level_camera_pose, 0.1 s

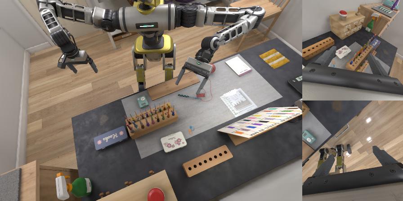R -419 581 525, 0 100 0, -100 0 6, 110. L 107 554 364, -50 45 -74, -83 0 56, 90. Base. Camera 835, -9 87 48, 99 10 0
R395645381500600500400500506110 L527639341450545426417500556090 B500500500

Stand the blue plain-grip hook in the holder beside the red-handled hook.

L530626341450545426417500556110
